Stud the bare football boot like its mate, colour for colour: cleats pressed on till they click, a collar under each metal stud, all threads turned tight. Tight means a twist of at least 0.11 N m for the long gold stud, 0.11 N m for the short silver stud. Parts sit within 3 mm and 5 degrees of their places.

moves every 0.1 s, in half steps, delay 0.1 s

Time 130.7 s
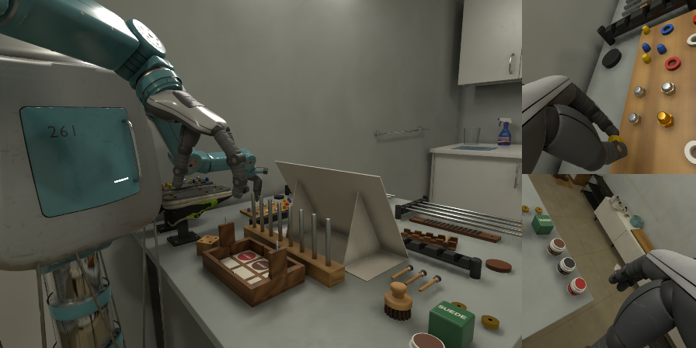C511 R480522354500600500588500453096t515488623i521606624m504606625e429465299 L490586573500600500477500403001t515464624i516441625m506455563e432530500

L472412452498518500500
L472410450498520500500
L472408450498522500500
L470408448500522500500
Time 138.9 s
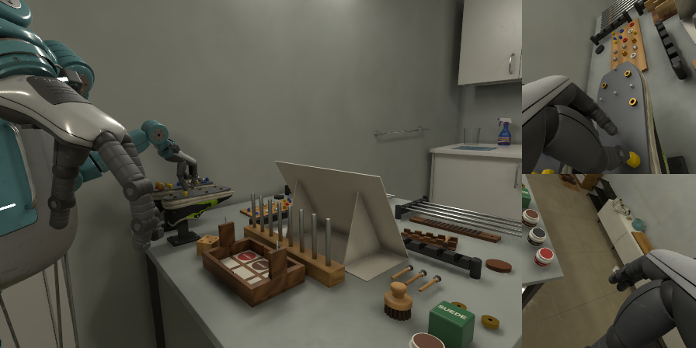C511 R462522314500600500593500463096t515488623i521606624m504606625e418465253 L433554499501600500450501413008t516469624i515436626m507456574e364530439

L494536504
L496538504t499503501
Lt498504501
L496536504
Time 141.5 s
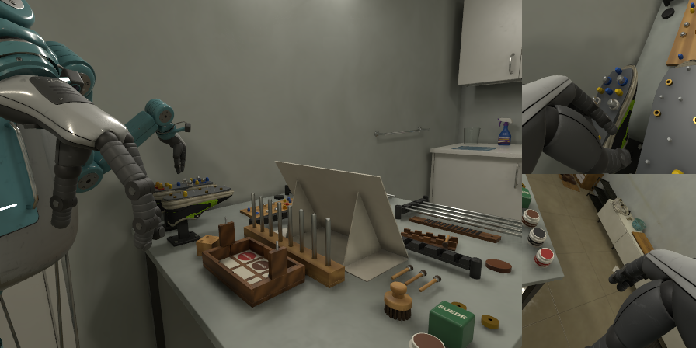C511 R462522314500600500593500463096t515488623i521606624m504606625e418466253 L425540506500600499499499400012t515473625i515435626m507456574e373529447

B501519494
B501533489
B502544485
B502553482
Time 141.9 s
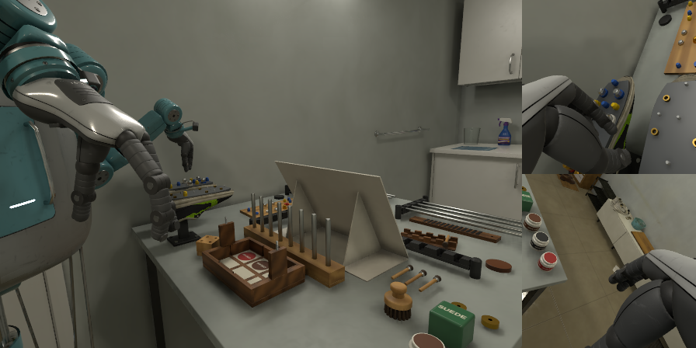C511 R465522321500600500592500461096t515488623i521606624m504606625e419466260 L433539513501600500496500400012t515473625i515435626m507456574e377529454

B502559481
B502562480
B503561480
B503557481
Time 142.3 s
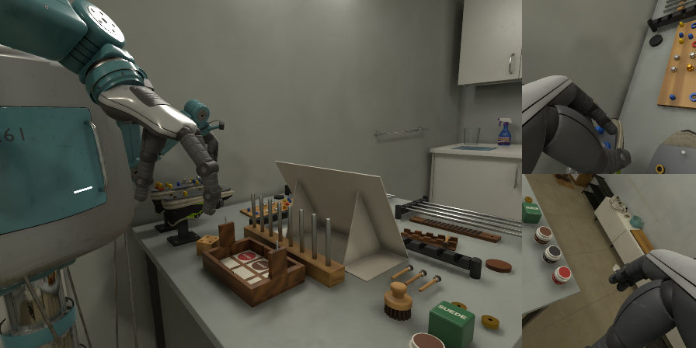C511 R474522339500600500590500455096t515488623i521606624m504606625e424466280 L453540533500600499490500400012t515473625i515435626m507456574e394529476

B502550483
B502540486
B501529490
B500516495
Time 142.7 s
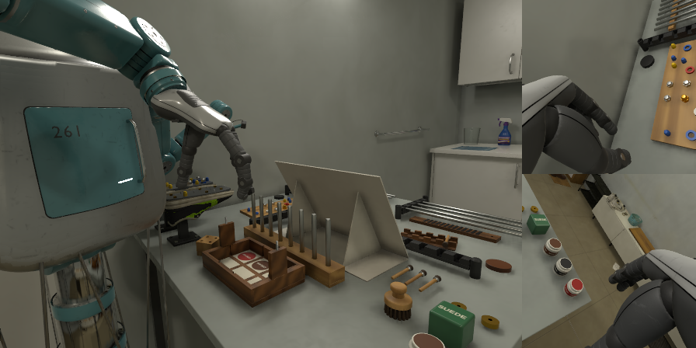C511 R482522353500600500587500451096t515488623i521606624m504606625e430466297 L471540548500600499486499401012t515473625i515435626m507456574e410529495

hold
hold
hold
hold
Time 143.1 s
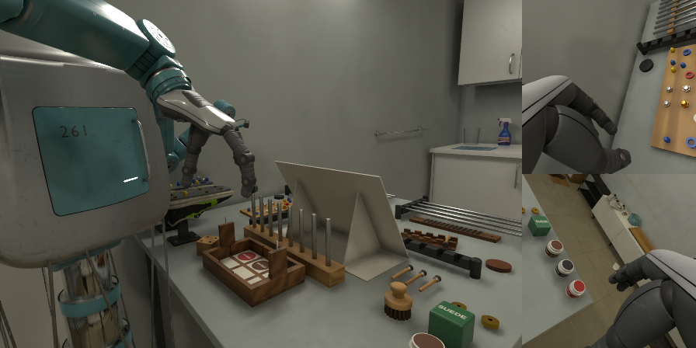C511 R483522354500600500587500451096t515488623i521606624m504606625e431465300 L472539549500600500485500401012t515473625i515435626m507456574e412529499

hold
hold
hold
L505518508500496500500
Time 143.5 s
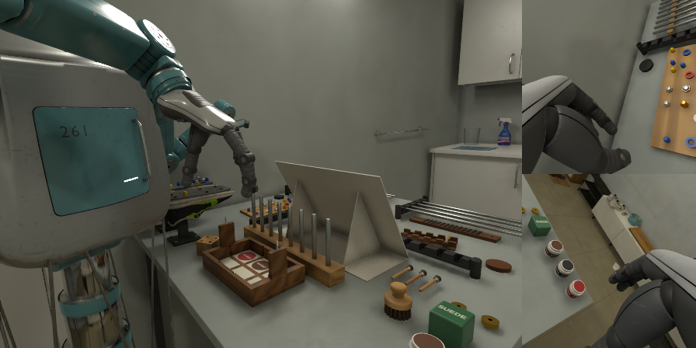C511 R483522355500600500587500451096t515488623i521606624m504606625e431466300 L472540549500600499485500401012t515473625i515435626m507456574e412529498

L510538519500488500500
L512558523500472500500
L514570523500456500500
L514578523500448500500
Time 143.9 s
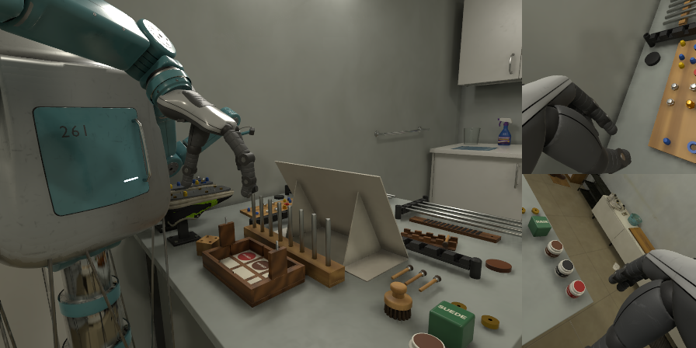C511 R483522355500600500587500451096t515488623i521606624m504606625e431466300 L474548553500600499499499400012t515473625i515435626m507456574e415531497

L512578523502444500500
L512578521502444502500
L512578521502444502500e562508495
L512578523500444500500
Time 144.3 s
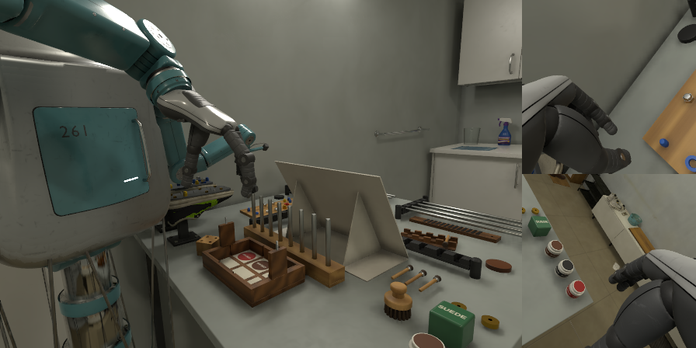C511 R483522355500600500587500451096t515488623i521606624m504606625e431466300 L477565558500600500538500408012t515473625i515435626m507456574e427535494

L512576523500446500500
L512576523502448500500
L512574523502454500500
L512562521500468500500
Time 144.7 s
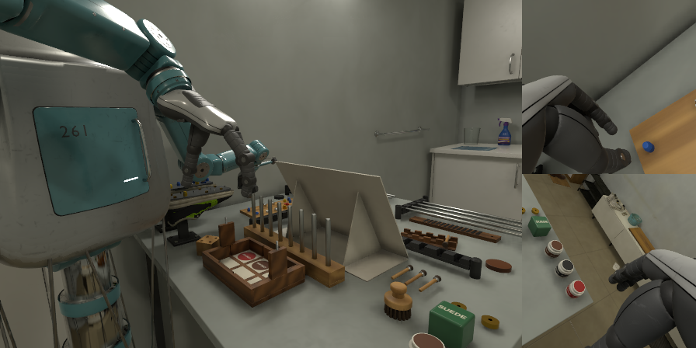C511 R483522355500600500587500451096t515488623i521606624m504606625e431465300 L480581563500600500571500429012t515473625i515435626m507456574e442535494

L509546517500484500500
L505526512
hold
L500500500500500500500
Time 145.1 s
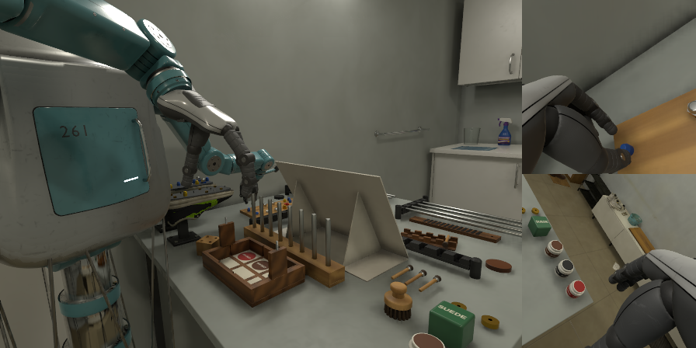C511 R483522355500600500587500451096t515488623i521606624m504606625e431466300 L481589566500600500578500437012t515473625i515435626m507456574e452531496

hold
L500500500
L498502498
L494504497
L494510497
L496516496
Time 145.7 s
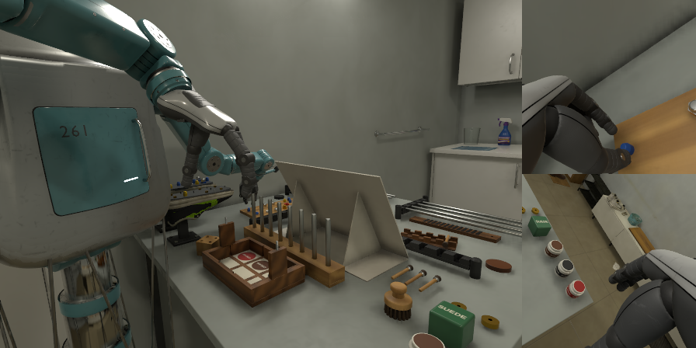C511 R483522355500600500587500451096t515488623i521606624m504606625e431465300 L481590566500600500578500437012t515473625i515435626m507456574e451531496

L500520498
L500522500
L500520502
L500516500
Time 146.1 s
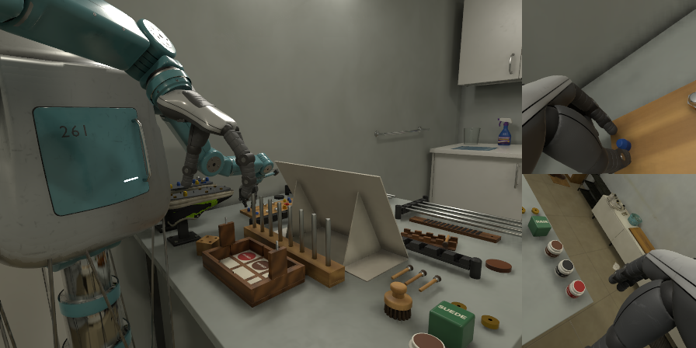C511 R483522355500600500587500451096t515488623i521606624m504606625e431465300 L480593565500600500578500438012t515473625i515435626m507456574e452531496

L500512500
L500508500
L500504500
L500502500
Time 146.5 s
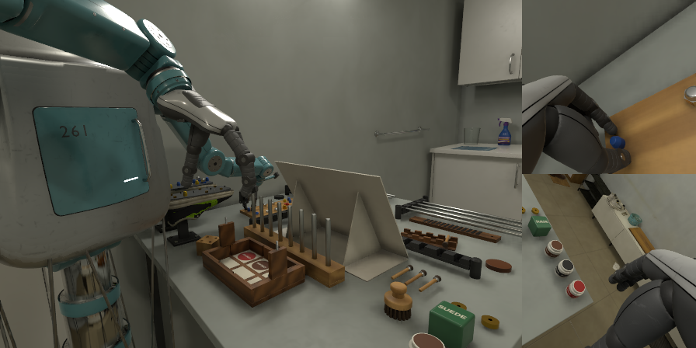C511 R483522355500600500587500451096t515488623i521606624m504606625e431465300 L480596565500600500578500437012t515473625i515435626m507456574e453531496

hold
Lt500494500i500506500
hold
Lt500494500i500507500
Lt500494500i501507500
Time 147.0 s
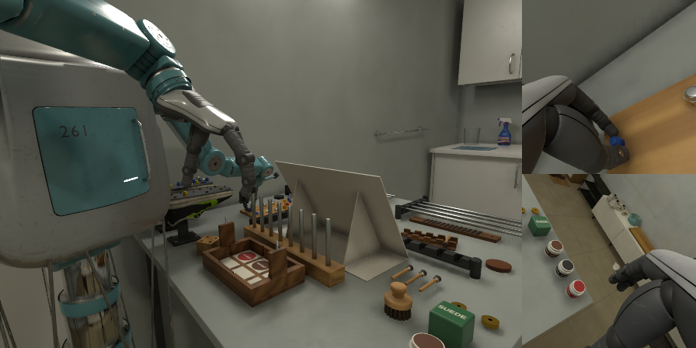C511 R483522355500600500587500451096t515488623i521606624m504606625e431465300 L480596565500600500578500437005t515468625i515439626m507456574e453531496

Lt500494500i501507500
Lt500496499i501506498
Lt501491497i502510496m500500497
Lt502486495i503514494
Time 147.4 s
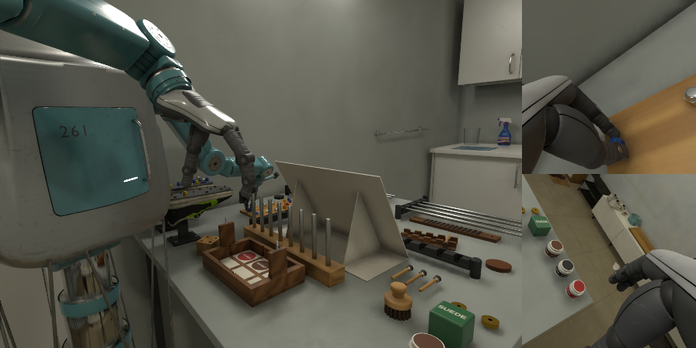C511 R483522355500600500587500451096t515488623i521606624m504606625e431465300 L480596565500600500578500437002t515466625i516442627m507456574e453531496

Lt502486495m500500497
Lm500500497
L500502500t501491497i500508497m500500497
Lt501492498i500507498m500500497
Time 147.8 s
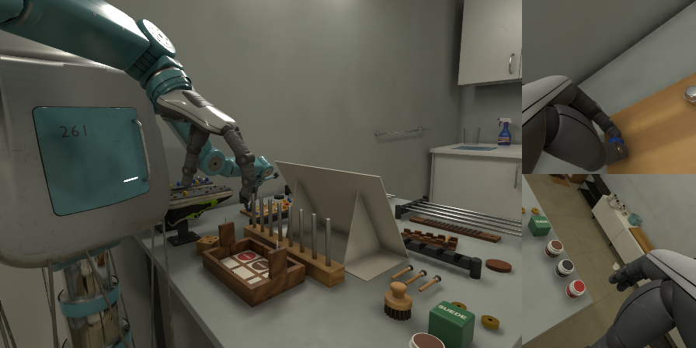C511 R483522355500600500587500451096t515488623i521606624m504606625e431465300 L480596565500600500578500437001t515465625i517443626m507456570e453531496

Lm500500497
Lt502489497i501509497m500500497
L500498500t502488497i501510497m500500497
L500492500t502486496i501512496m500500497
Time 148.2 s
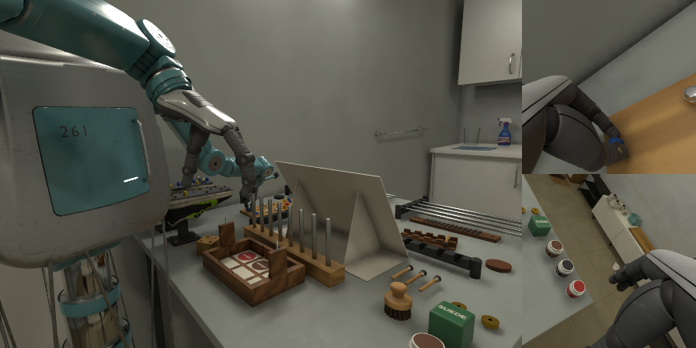C511 R483522355500600500587500451096t515488623i521606624m504606625e431465300 L480596565500600500578500437001t515466625i516443626m507456566e453531496

L500484500t502488497i502510497
L500476500t502492498i501508498m500499498
L500464498m500499500
L500452496500506500500m500500501
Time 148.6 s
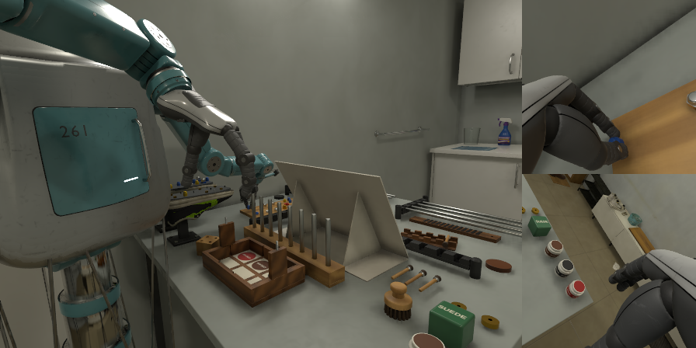C511 R483522355500600500587500451096t515488623i521606624m504606625e431465300 L480592565500600500578500438001t515465625i516442626m507455563e452531496

L501440492500522500500
L503430486500540500500
L502430482500550500500e432514498
L502432482500556500500t501490497i502510496
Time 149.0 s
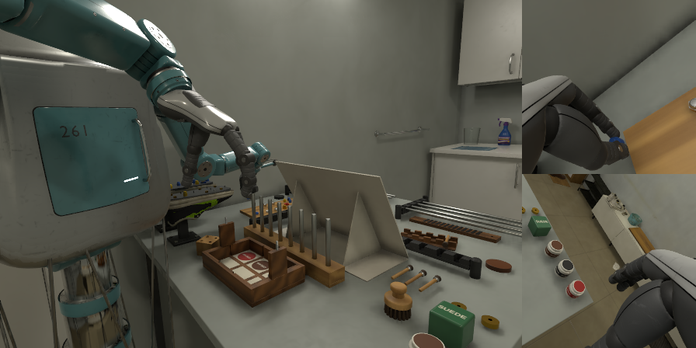C511 R483522355500600500587500451096t515488623i521606624m504606625e431465300 L481579563500600500564500423001t516465625i516442626m507456565e444534494

L505434484500558500500t501489497i502512496m500500499
L505434484500556500500t501487496i502513496
L505436484500556500500t501486495i502513495
L505436484500556500500t501485495i503515495m500499499
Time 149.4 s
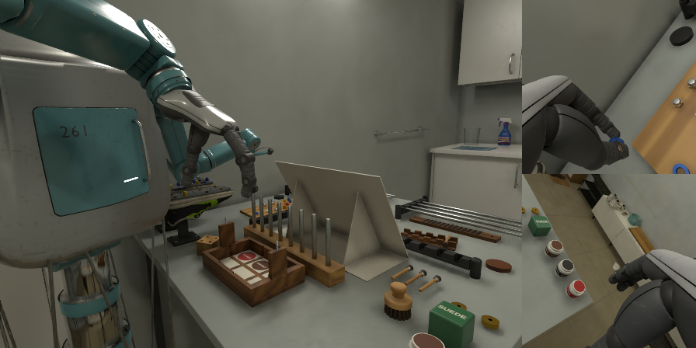C511 R483522355500600500587500451096t515488623i521606624m504606625e431466300 L482565559500600501528501404001t516465625i516443626m507456564e431535495

L503436484498556500500
L503434484498556500500
L503434484500554500500e458472524
L504436482500550500500t502486496i501513495
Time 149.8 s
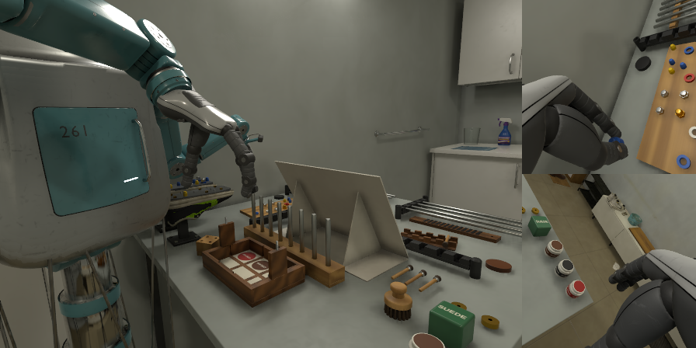C511 R483522355500600500587500451096t515488623i521606624m504606625e431466300 L482552556500600500488500401001t515465625i517443626m507455563e421532498

L504444482500536500500t502488496i500512495
L504456482498520500500t502489496i500510496
L503474488498508500500t502492498i500507498
Lm500501501
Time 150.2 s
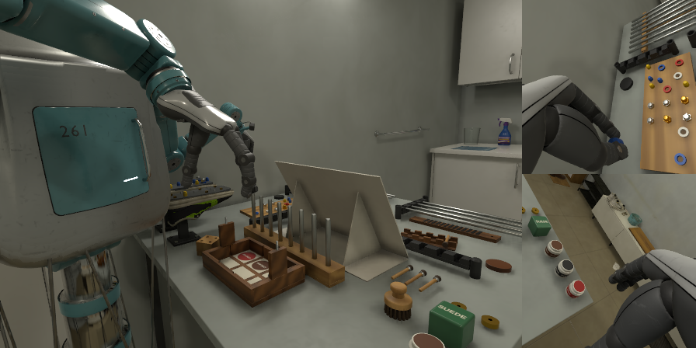C511 R483522355500600500587500451096t515488623i521606624m504606625e431465300 L483541552500600500465500406001t515465625i516443626m507455563e416527502

Li501507498
Lm500501502
hold
B500496501
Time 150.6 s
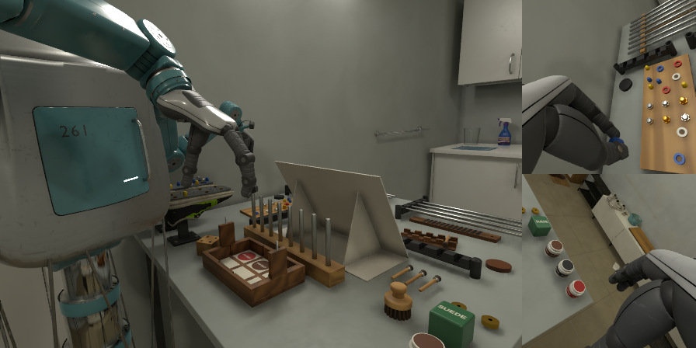C511 R483522355500600500587500451096t515488623i521606624m504606625e431465300 L483541552500600500465500406001t515466625i516442626m507456565e416527502

B500487504
B500475509
B499462513
B499451516
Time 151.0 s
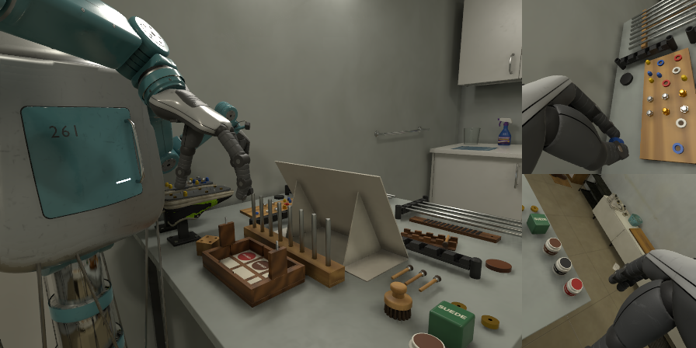C511 R481522350500600500588500452096t515488623i521606624m504606625e430465296 L477541547500600500467499406001t515465625i516442626m507456565e412527498

B499444518
B500440520
B500438521
B500440520
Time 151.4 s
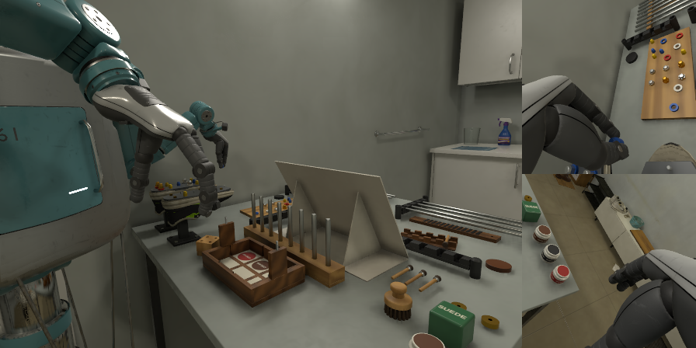C511 R471522333500600500590500457096t515488623i521606624m504606625e424465278 L456541530500600500472500404001t515465625i516442626m507456565e395527478

B499445518
B499453516
B500463513
B500475509
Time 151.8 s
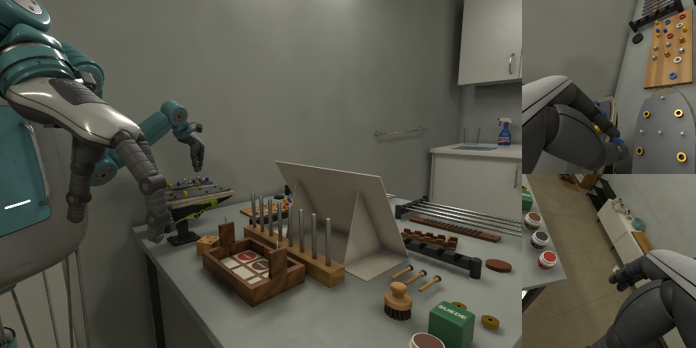C511 R463522317500600500593500462096t515488623i521606624m504606625e419465258 L438540512500600500478500403001t515465625i516442626m507456565e379527457

B500488504
hold
hold
hold
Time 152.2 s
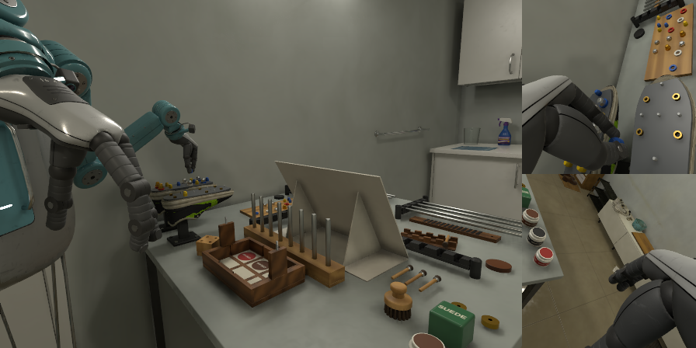C511 R462522314500600500593500463096t515488623i521606624m504606625e418465252 L434541509500600500479500402001t515465625i516442626m507456565e375527450

hold
hold
hold
hold
